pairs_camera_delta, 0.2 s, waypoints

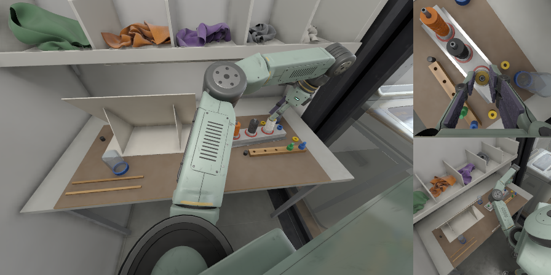R 297 -101 601, -31 51 80, 49 -64 59, 27. Base. Head -24 47. Camera 1308, 0 -68 -73

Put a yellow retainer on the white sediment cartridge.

position x=+0 y=+1 z=+1 rotation rx=+0.0 ry=+0.1 rz=+0.0 grip=+13 | base forward=+0 left=+0 turn_left=+0.0
